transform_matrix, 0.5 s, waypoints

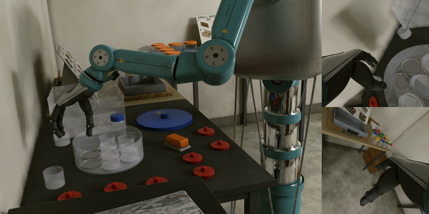R 356 -466 941, 0 0 -100, 100 0 0, 96, tips 15 -12 123, 21 106 124, 4 106 125. L 384 603 911, -8 14 -99, -88 -47 0, 62, tips 15 -8 124, 24 -85 125, 6 -85 126. Base. Camera -342 1220 1262, 55 -78 -31, -83 -56 -6
right matrix: 0.000 1.000 0.000 0.356 1.000 0.000 -0.001 -0.466 -0.001 0.000 -1.000 0.941; gripper: 0.096; thumb: 0.015 -0.012 0.123; index: 0.021 0.106 0.124; middle: 0.004 0.106 0.125
left matrix: 0.465 -0.882 -0.076 0.384 -0.871 -0.471 0.140 0.603 -0.159 0.001 -0.987 0.911; gripper: 0.062; thumb: 0.015 -0.008 0.124; index: 0.024 -0.085 0.125; middle: 0.006 -0.085 0.126
base: 0.000 0.000 0.000

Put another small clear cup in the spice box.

right matrix: 0.000 1.000 -0.001 0.356 1.000 0.000 -0.001 -0.466 -0.001 -0.001 -1.000 0.942
left matrix: 0.190 -0.980 -0.053 0.374 -0.944 -0.197 0.265 0.695 -0.270 -0.001 -0.963 0.896; gripper: 0.063; index: 0.024 -0.086 0.125; middle: 0.006 -0.086 0.126
